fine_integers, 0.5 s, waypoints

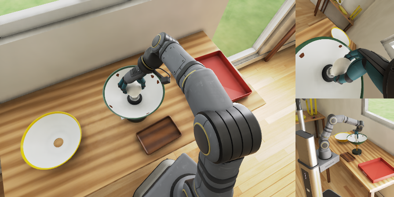R 456 -112 211, 0 -1 -100, 57 82 -1, 52, tips 12 7 105, 20 71 105, 6 71 105. Base. Camera 180 107 797, 32 -34 -88, -71 -70 1
45637,-11192,21113,9298,29951,-204,5150,1222,668,10491,1995,7050,10546,550,7106,10505,0,0,0

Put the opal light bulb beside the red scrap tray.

45725,-11332,21395,-2011,31338,-34,3648,1277,2255,10288,1901,6131,10467,542,6105,10326,2,-8,0
